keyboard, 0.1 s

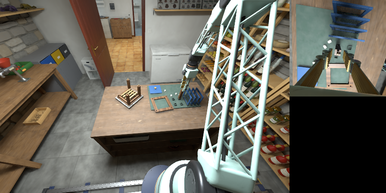R 406 676 762, 0 100 0, 10 0 -99, 44. Base. Head -5 47. Camera 1707, 0 73 69, 100 0 0

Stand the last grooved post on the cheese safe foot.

> f9
